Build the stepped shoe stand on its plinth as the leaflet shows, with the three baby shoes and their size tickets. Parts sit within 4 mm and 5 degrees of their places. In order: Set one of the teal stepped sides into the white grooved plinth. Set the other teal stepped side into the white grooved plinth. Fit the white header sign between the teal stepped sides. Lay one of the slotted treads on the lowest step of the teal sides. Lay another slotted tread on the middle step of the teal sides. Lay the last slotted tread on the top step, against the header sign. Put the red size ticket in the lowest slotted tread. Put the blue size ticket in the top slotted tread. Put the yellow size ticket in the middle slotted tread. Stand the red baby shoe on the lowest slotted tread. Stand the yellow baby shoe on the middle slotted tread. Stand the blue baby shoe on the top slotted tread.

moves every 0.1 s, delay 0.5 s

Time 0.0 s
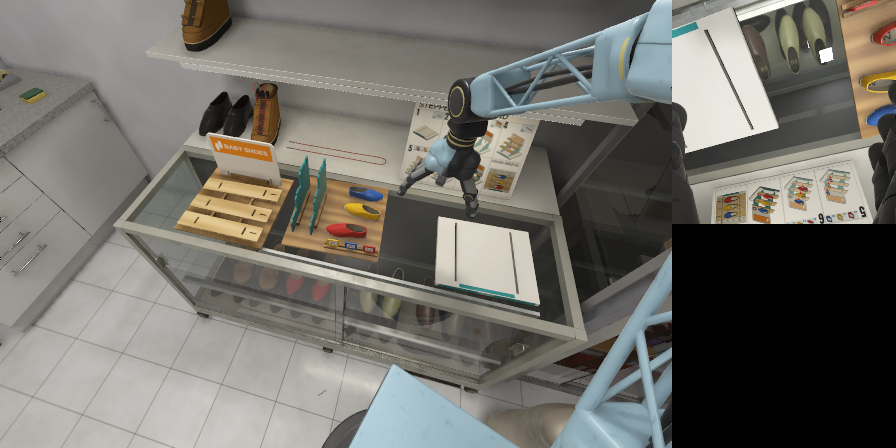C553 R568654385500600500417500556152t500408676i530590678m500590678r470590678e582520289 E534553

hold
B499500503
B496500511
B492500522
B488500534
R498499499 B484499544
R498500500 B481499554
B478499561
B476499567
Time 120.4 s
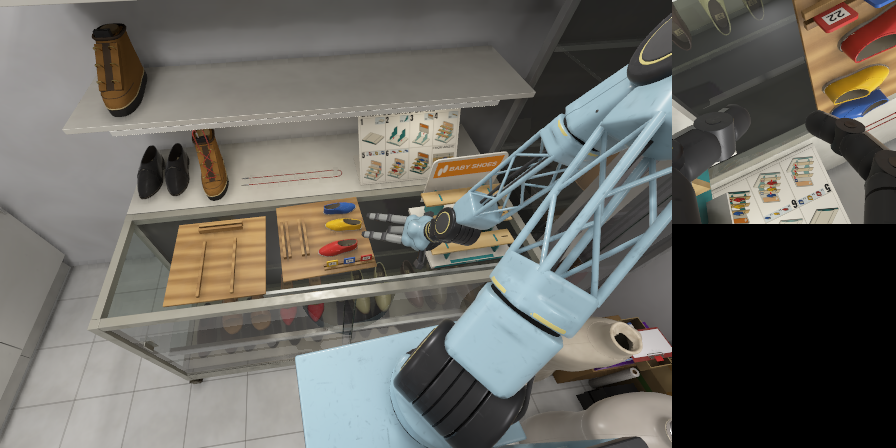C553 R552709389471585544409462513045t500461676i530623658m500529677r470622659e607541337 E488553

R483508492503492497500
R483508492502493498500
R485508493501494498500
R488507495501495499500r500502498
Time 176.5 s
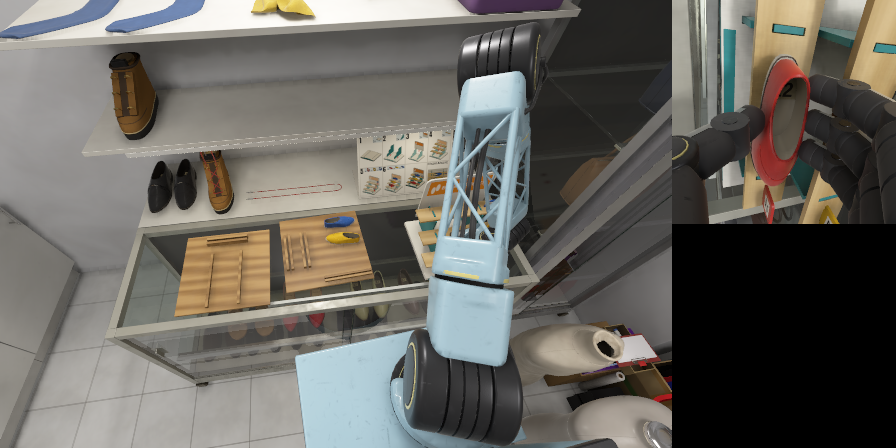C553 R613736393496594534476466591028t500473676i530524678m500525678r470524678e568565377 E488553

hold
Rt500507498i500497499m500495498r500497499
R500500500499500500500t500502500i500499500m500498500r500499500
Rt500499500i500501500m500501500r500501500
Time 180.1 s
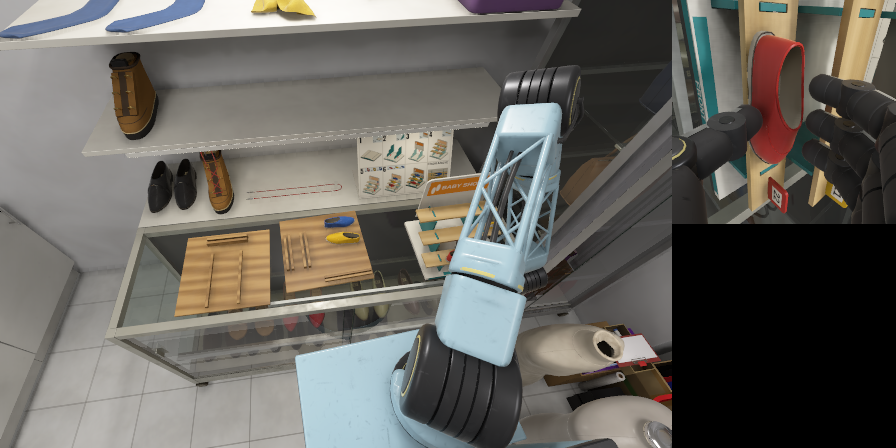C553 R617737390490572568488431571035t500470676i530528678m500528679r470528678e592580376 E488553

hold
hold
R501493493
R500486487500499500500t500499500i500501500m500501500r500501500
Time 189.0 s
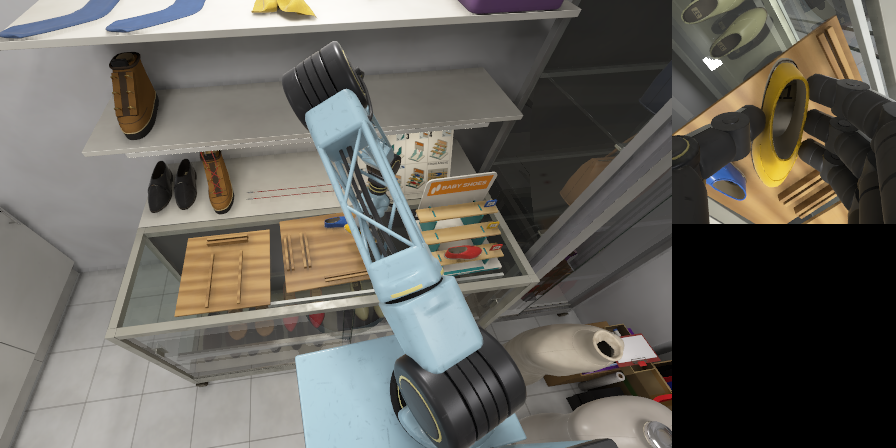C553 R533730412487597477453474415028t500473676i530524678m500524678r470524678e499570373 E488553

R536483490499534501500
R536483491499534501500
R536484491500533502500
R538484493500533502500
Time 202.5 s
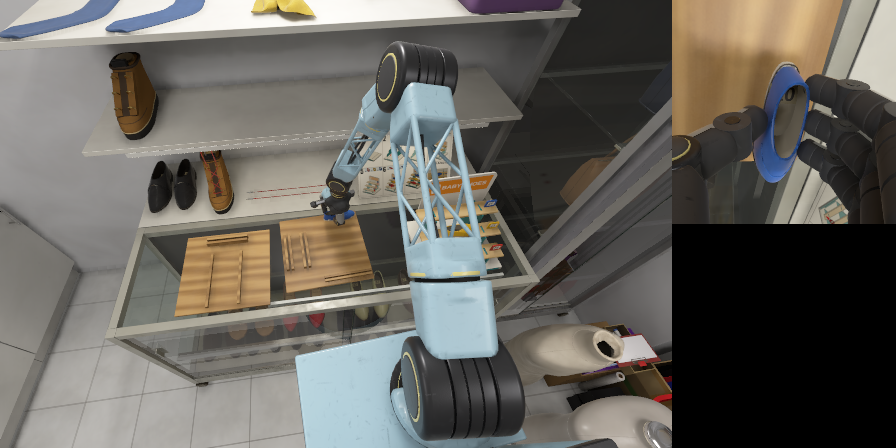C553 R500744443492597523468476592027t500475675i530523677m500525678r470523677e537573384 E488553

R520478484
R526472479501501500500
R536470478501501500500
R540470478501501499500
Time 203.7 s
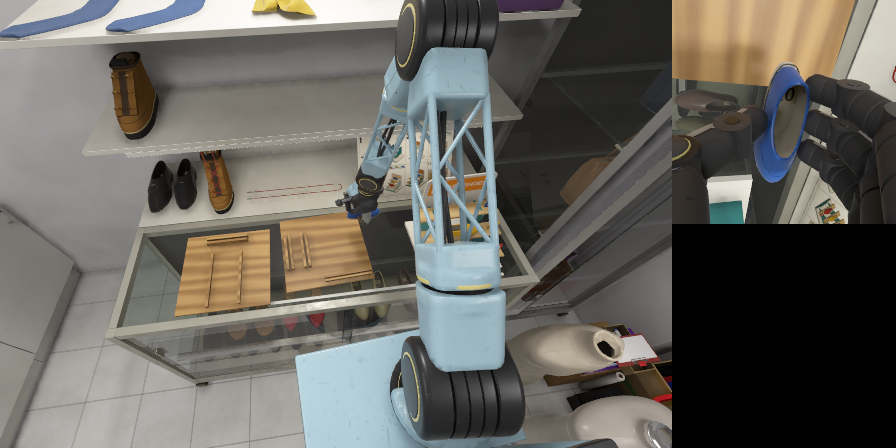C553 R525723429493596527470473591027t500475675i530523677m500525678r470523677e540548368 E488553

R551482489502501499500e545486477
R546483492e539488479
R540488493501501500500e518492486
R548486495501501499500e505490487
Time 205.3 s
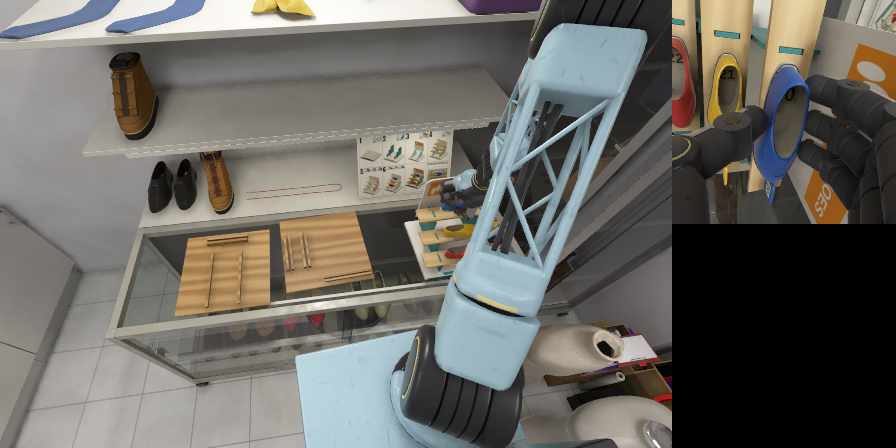C553 R604702419496594535473466590027t500475675i530523677m500525678r470523677e574534350 E488553

hold
hold
hold
R500504500501500499500
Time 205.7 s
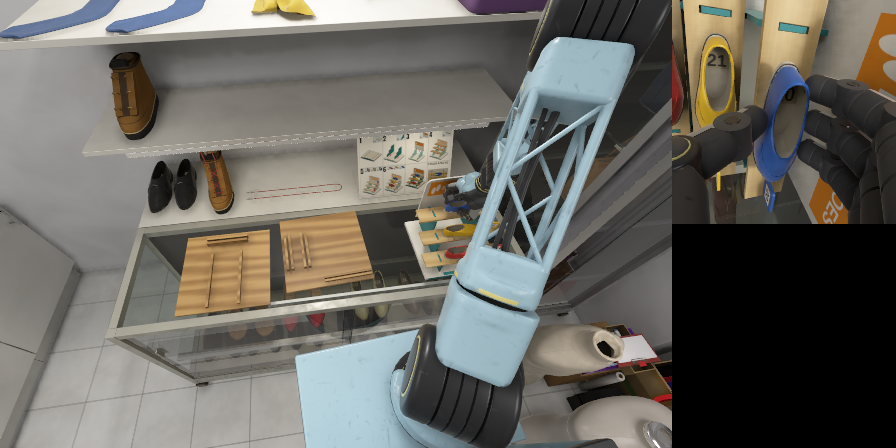C553 R608709423496594535474465590027t500475675i530523677m500525678r470523677e580541355 E488553

R499507500501500498500e517504495
R499508499e516504496
R500506499e510504499
R499505500e507504500
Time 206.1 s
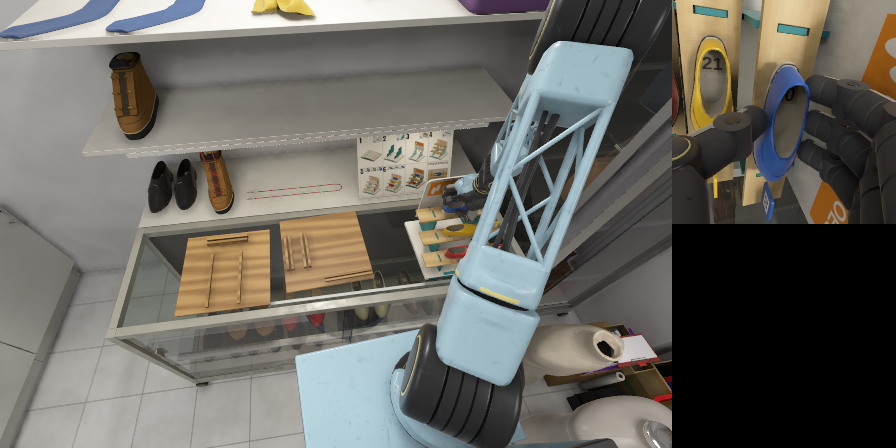C553 R608710424497593535474465590027t500475675i530523677m500525678r470523677e581542356 E488553

R499505500e506504501
R500503500
hold
hold
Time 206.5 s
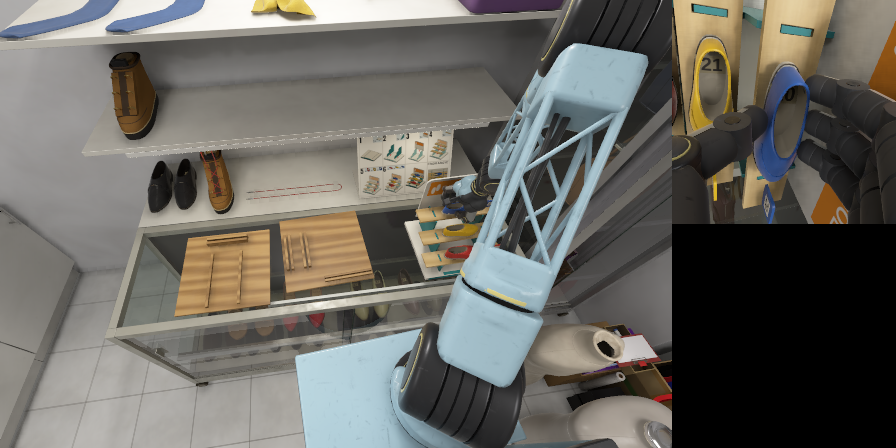C553 R608713424498593536473465590027t500475675i530523677m500525678r470523677e585543354 E488553

hold
Rt500504499i500498500m500497500r500498500
Rt500499500i500499500m500499500r500499500
Ri500501500m500501500r500501500
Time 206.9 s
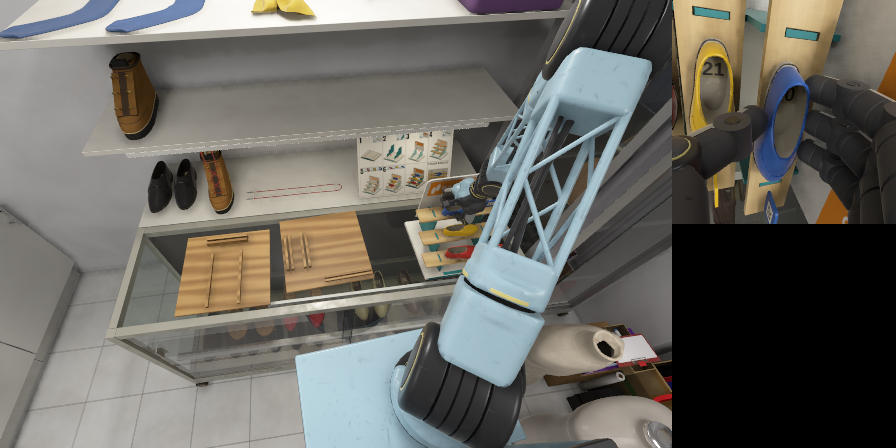C553 R607715424498593536473465590027t500475675i530523677m500525678r470523677e588545355 E488553

Rt500499500
Rt500499500i500502500m500501500r500502500
Rt500499500i500502500m500501500r500502500
Rt500498500m500502500
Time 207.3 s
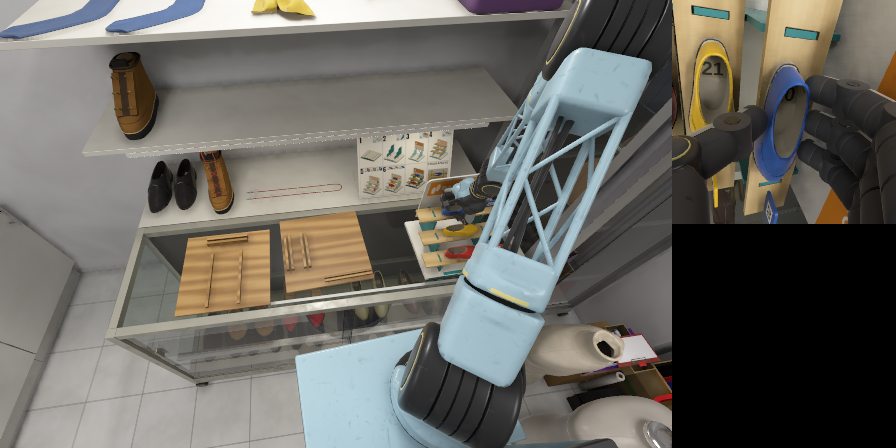C553 R608715424498593536473465590027t500475676i530523677m500525678r470523677e588545355 E488553

Rm500501500
R500500499501500501500t500498500i500501500r500501500e506500497
R501499499504501502500i500501500r500501500e515500492
R502499498506501502500i500501500r500501500e519500489
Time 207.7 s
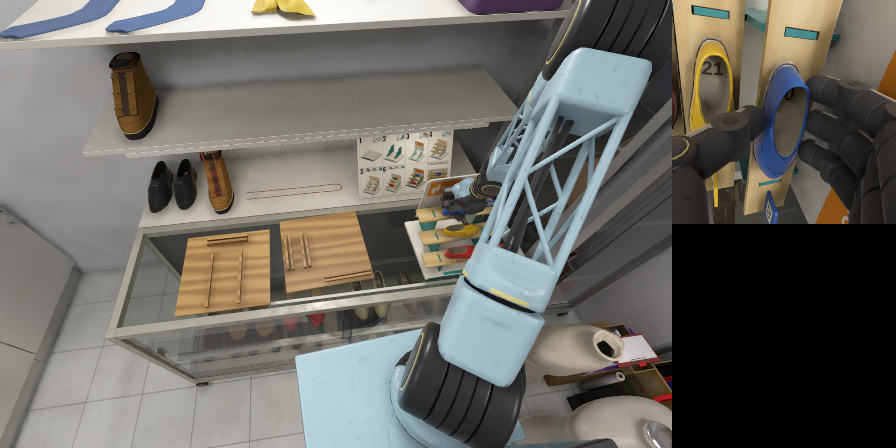C553 R608715424498593536473465590030t500473676i530525678m500527678r470524678e588545355 E488553

R503498496508502503500
R503497496510502505500r500501500
R502497497512502505500
R504497496513503505500
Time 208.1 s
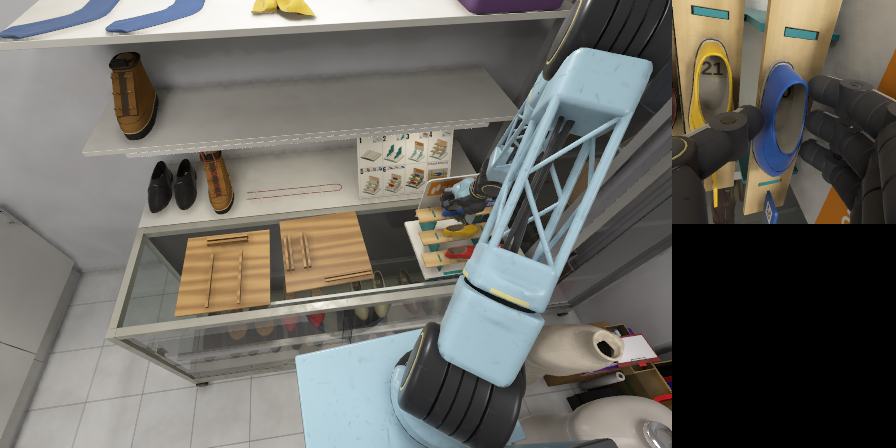C553 R608715424498593537473464589033t500471676i530526678m500528678r470526678e589545354 E488553

R505498495513503506500
R504498496512503506500
R503499497510502505500
R502498498508502503500
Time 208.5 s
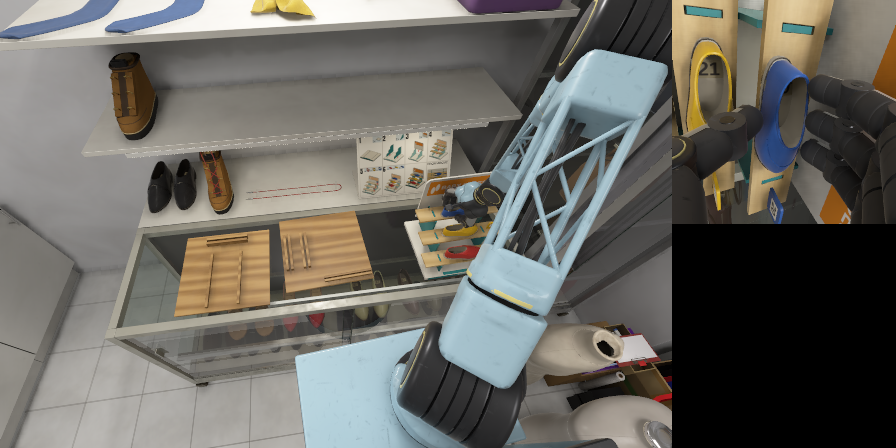C553 R608714423494588547477453585034t500471676i530527678m500528678r470527678e592545352 E488553

R501499498505501502500
hold
hold
hold
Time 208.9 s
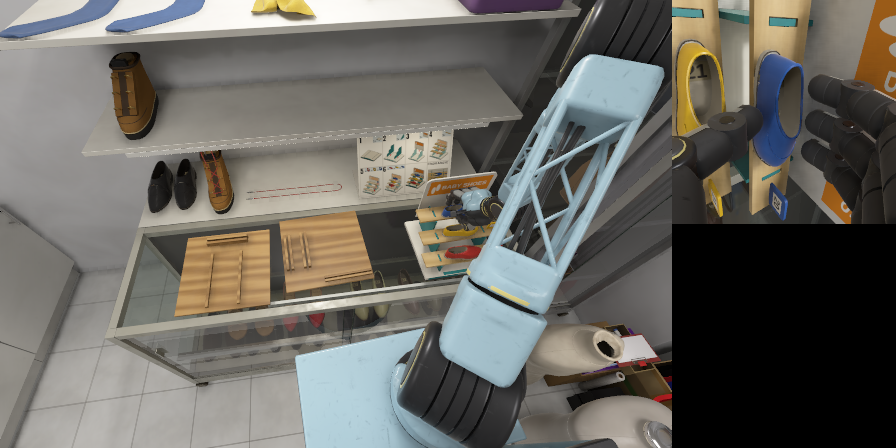C553 R610712422490578562485437576034t500471676i530527678m500528678r470527678e594547353 E488553

R501500501
R502500503500499501500
R502500504
R501500504
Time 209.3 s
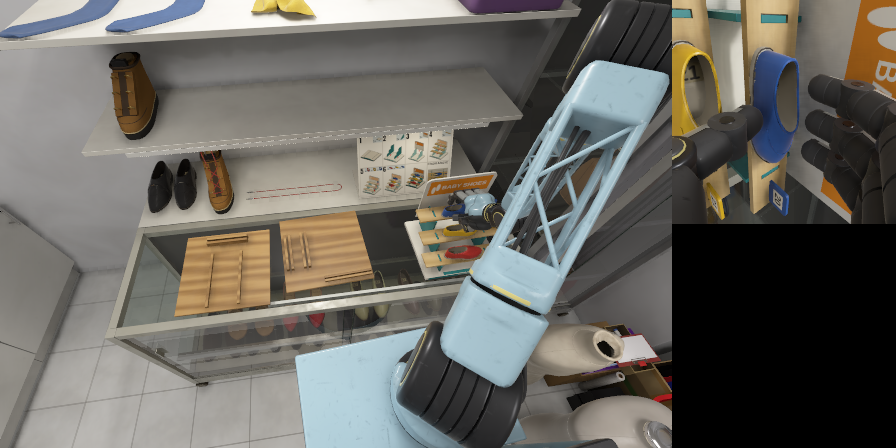C553 R610712421489572568489431571034t500471676i530527678m500528678r470527678e597549353 E488553

R499500504
R498500505
R499500505
R499500505
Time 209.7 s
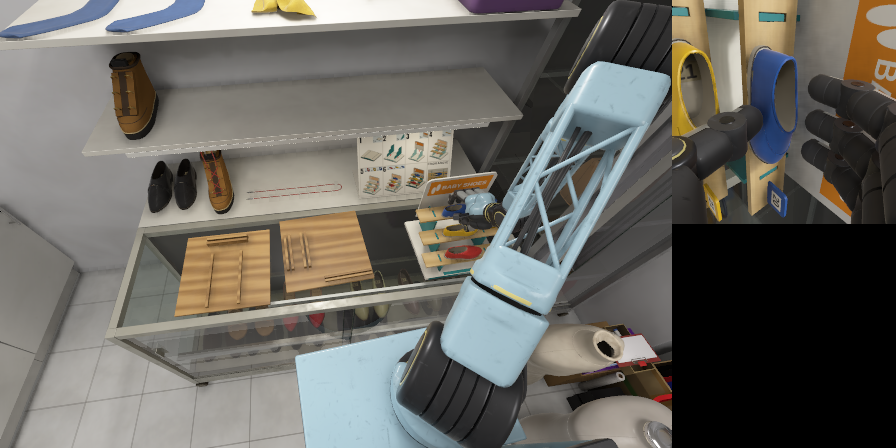C553 R611712422488572568489431571034t500471676i530527678m500528678r470527678e598549353 E488553

hold
hold
hold
R501492494
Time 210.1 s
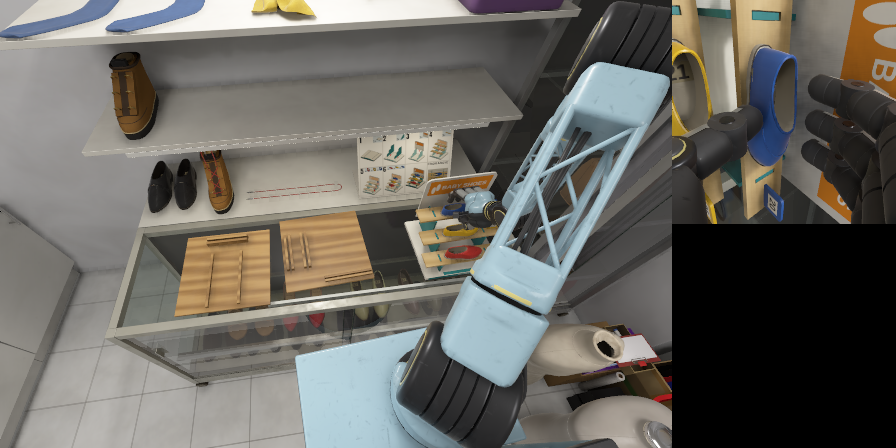C553 R611712424488572568489431571034t500471676i530527678m500528678r470527678e598550353 E488553

R502485486499500500500t500498500i500502500m500501500r500502500
R501477474496500499500t500494500i500506500m500505500r500505500
R498474466493500499500t500491500i500509500m500508500r500509500
R495473461488500498500t500489500i500511500m500511500r500511500
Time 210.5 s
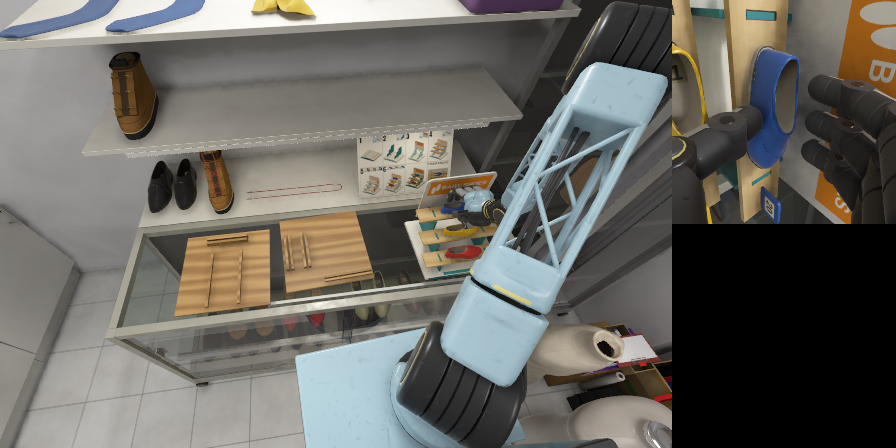C553 R611712425488572568489431571034t500471676i530527678m500528678r470527678e598550354 E488553

R493475459484500498500t500488500i500512500m500512500r500512500
R493479464485500497500t500488500i500512500m500512500r500512500
R495484471487500498500t500487500i500512500m500512500r500512500
R496487475487500498500t500487500i500512500m500512500r500512500
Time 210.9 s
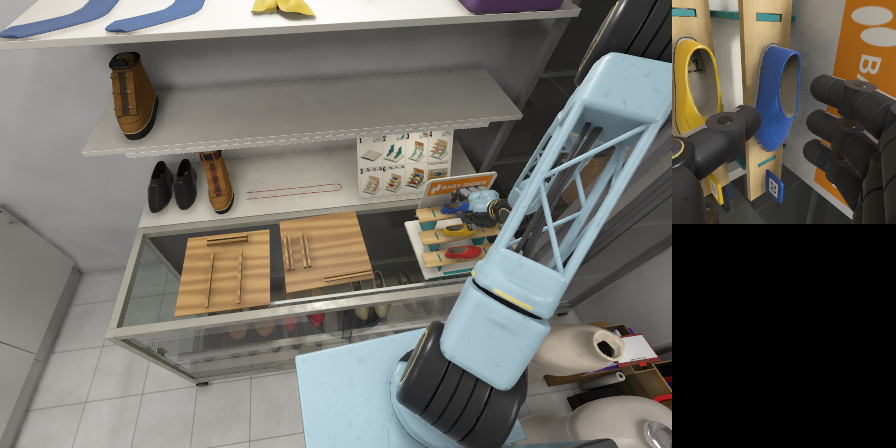C553 R611705417488575565488434574039t500468676i530530678m500530678r470530678e596544349 E488553

R497486476488500498500t500487500i500512500m500512500r500512500e475482488
R496485474489500498500t500487500i500512500m500512500r500512500e465483494
R494485473489499498500t500488500i500512500m500512500r500512500
R496488476491500498500t500488500i500512500m500512500r500511500
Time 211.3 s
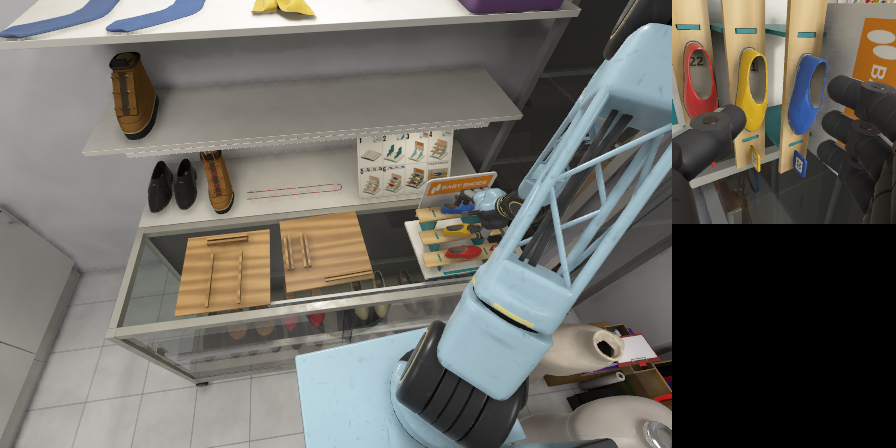C553 R608696402491586550486449585065t500455676i530544678m500544678r470544678e589529335 E488553

R498491482493500499500t500487500i500512500m500512500r500511500
R499495490t500487500i500511500m500511500r500511500
Rt500490500i500511500m500511500r500512500
Rt500487500i500511500m500511500r500512500
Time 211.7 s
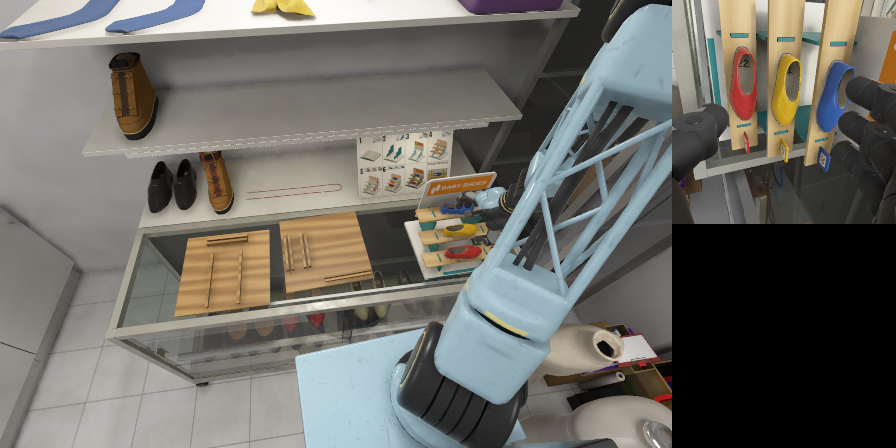C553 R607690391493593536485463592094t500441676i530558678m500558679r470558678e580521329 E488553

Rt500486499i500511500m500512499r500511500
Rt500488500i500508500m500512499r500508500
Rt500491500i500507500m500509499r500507500
Ri500507500r500506500
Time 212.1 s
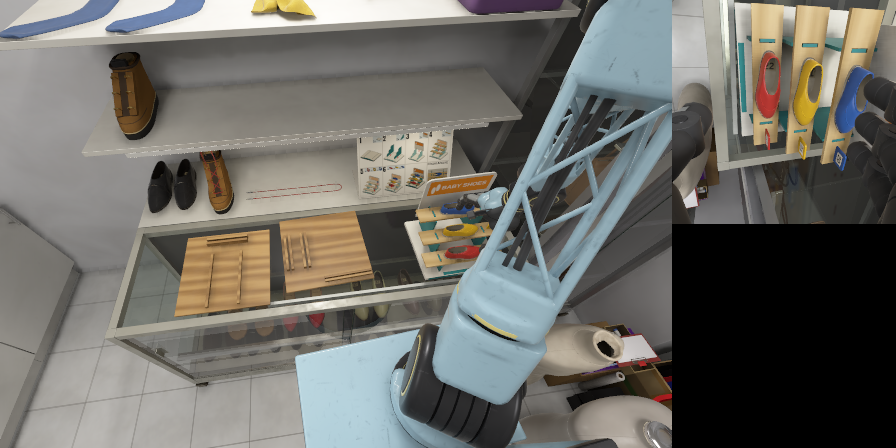C553 R606686384495596529485471594122t500427676i530572678m500572679r470572678e571517327 E488553

R500500500t500496500i500505500m500502500
Rr500502500
hold
hold
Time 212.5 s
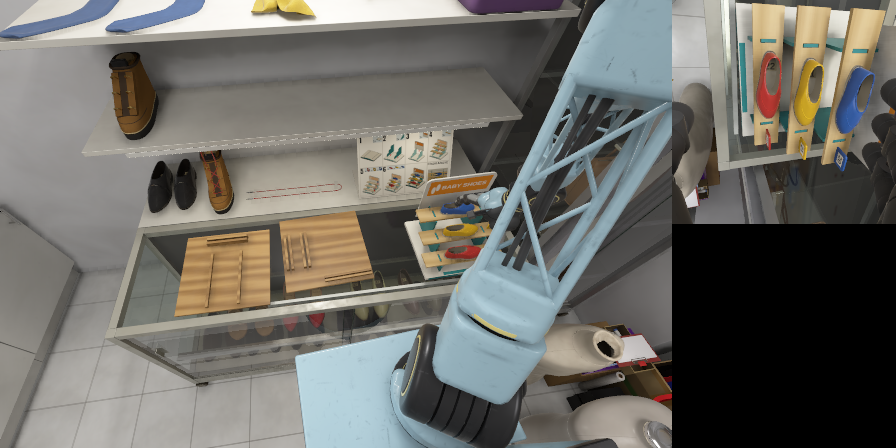C553 R606686384495596528484471594151t500412676i530585678m500587678r470585678e570517327 E488553

hold
hold
hold
hold
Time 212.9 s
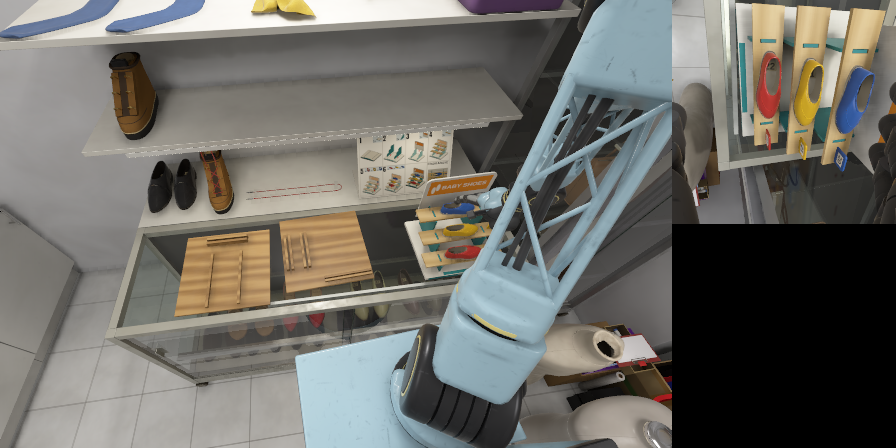C553 R606686384495596528484471594152t500407676i530591678m500591678r470590678e570517327 E488553

hold
hold
hold
hold
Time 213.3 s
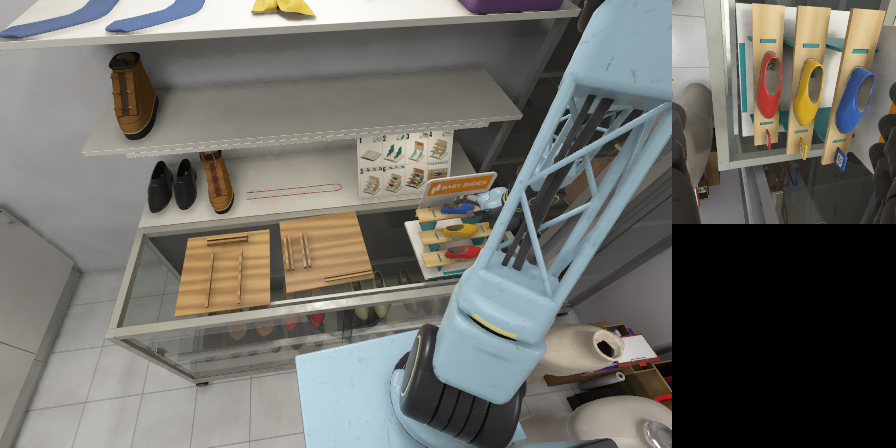C553 R606686384495596528484471594152t500407676i530591678m500591678r470591678e570517327 E488553

hold
hold
hold
hold
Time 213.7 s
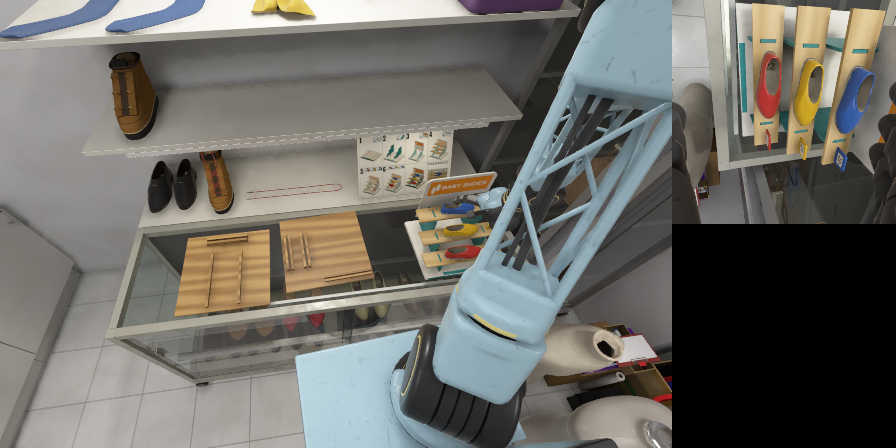C553 R606686384495596528484471594152t500407676i530591678m500591678r470591678e570517327 E488553

done
